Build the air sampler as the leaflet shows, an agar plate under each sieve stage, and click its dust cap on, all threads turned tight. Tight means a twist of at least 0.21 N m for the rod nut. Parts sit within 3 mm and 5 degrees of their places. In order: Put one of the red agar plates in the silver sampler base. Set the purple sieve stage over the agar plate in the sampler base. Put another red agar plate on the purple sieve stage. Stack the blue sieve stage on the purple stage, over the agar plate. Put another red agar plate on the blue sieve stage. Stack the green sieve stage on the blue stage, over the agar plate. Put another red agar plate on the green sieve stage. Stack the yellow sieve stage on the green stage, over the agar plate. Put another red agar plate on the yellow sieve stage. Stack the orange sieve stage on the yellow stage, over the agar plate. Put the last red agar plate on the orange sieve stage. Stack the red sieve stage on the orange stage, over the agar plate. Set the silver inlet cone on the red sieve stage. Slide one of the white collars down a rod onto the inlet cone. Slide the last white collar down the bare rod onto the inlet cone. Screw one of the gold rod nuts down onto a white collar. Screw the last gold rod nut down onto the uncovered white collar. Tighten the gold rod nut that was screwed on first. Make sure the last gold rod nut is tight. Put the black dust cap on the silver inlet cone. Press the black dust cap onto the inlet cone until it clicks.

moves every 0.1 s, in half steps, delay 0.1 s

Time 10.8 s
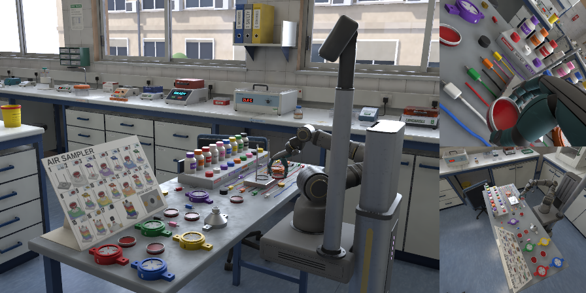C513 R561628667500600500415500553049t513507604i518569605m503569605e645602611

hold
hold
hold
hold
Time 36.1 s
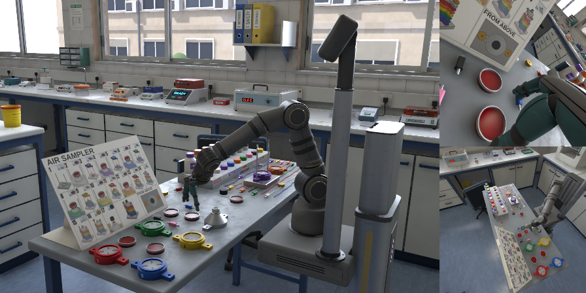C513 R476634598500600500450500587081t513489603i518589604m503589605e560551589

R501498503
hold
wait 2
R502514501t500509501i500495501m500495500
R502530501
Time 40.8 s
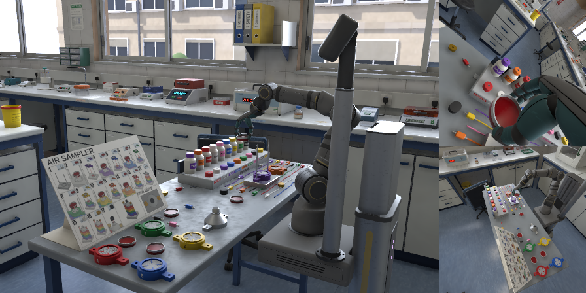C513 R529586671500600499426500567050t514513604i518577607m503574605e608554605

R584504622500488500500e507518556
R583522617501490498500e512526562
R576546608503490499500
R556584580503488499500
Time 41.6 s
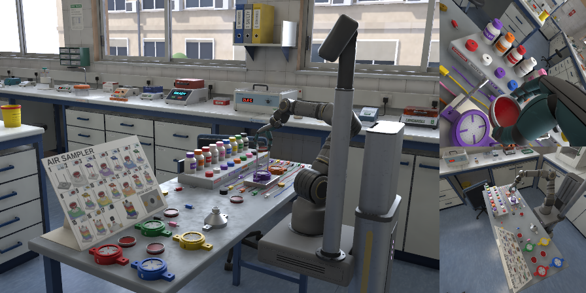C513 R549612698500600499417501555050t514513604i518577607m503574605e615565622

R498600499500492500500
R498562499
hold
hold
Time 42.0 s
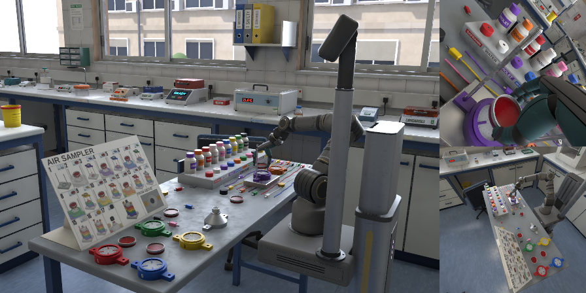C513 R549626698500600499415501552050t514513604i518577607m503574605e618568624

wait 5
R498500499
hold
hold
hold
R503502499
R508508496
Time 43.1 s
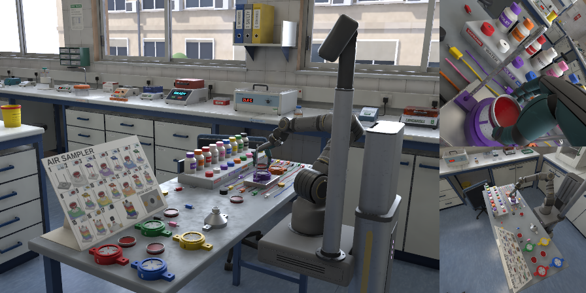C513 R549626698500600499415501552050t514513604i518577607m503574605e618568624

R508516496499500502500
R503522499
R499522502
R497520501
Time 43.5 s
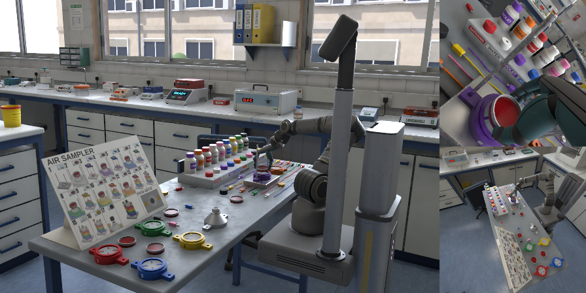C513 R550629698499600499415500552050t514513604i518577607m503574605e619569624

R498514499
R498510499
hold
hold
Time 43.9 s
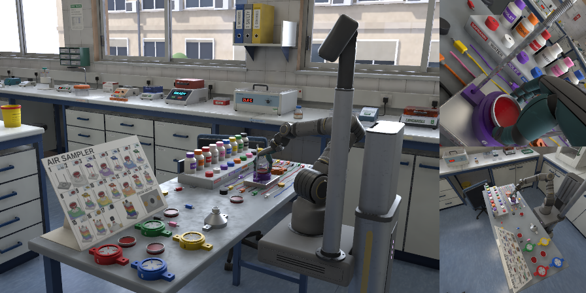C513 R550632698499600499415500552050t514513604i518577607m503574605e619570625

hold
R499502502t499504500m500496500
Rt500499500m500499500
Ri500501500m500501500
Rt500499500i500502500m500502500
R498500499t500499500i500503500m500503500
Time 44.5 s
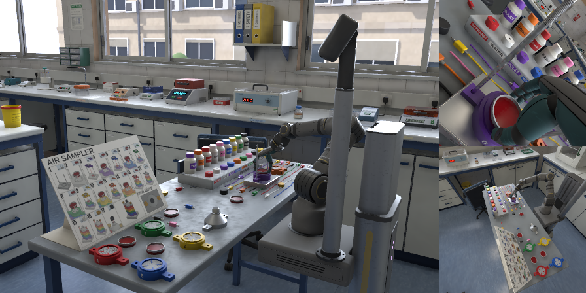C513 R550632698499600499415500552053t514511604i518578607m503574605e619570625

R498498499t500498500i500503500m500504500
R498494499t500487500i500505499m500510500
R497486501t500481499i500506498m500514500
R499470502t500483499i500506498
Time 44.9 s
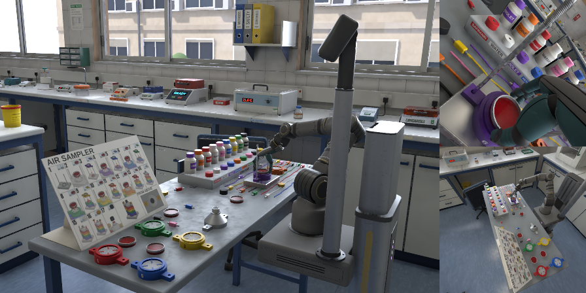C513 R550631698499600499415500552061t513507604i518582606m503580605e619570625

R500452500m500505500
R500418500t499496499
R496388494i500504499
R483384470500492500500
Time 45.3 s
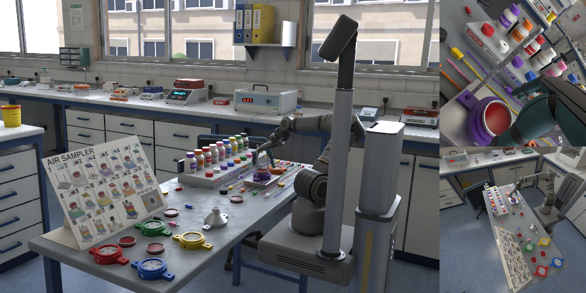C513 R550620698499600499415500552081t513490603i518586605m503590605e618567622

R467404437500484500500e500482470
R452440404500476500500
R441468381500472500500
R434488370500470500500
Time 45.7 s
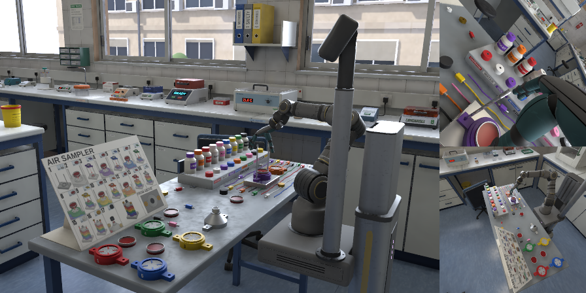C513 R545605688499600499411500545081t513489603i518589604m503590605e618564617

R433496367498470499500
R434502365498470499500e513504481
R434502365497468501500
R434502365499468502500
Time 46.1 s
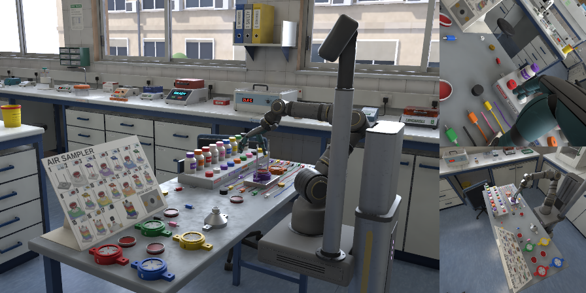C513 R534603664500600500404500528081t512489603i518589604m503590605e620563611

R434502365499468502500
R432504365497470501500
R432504365497470501500e479490516
R431504367498468499500
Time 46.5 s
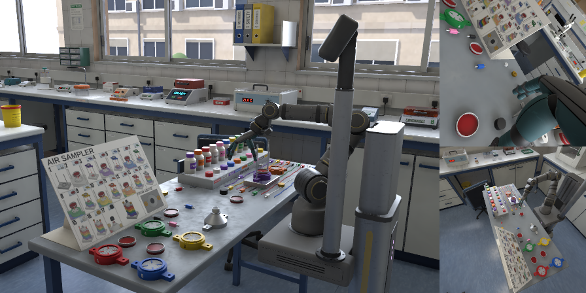C513 R522604640500600500400500509081t512489603i518589604m503590605e620563610

R433506367500468500500
R434506365499468502500
R432508365497470501500
R432506365497470501500
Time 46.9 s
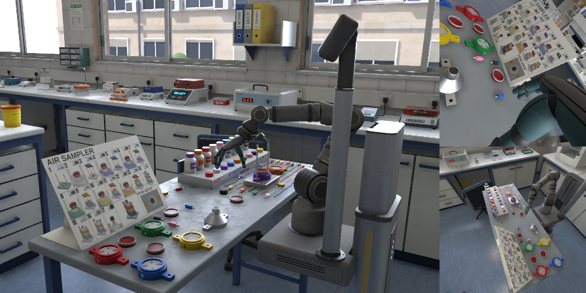C513 R510605616500600500401500490081t512489603i518589604m503590605e613559612

R432508365497470501500e420468499
R432508365499468502500
R432510365499468502500
R432510365499468502500
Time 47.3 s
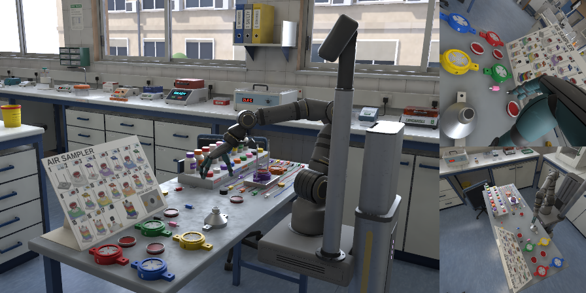C513 R497606592501600500404501471081t512489603i518589604m503590605e599553612

R434512365497470501500
R433514367497470501500
R433516367499470504500
R431518367499470504500
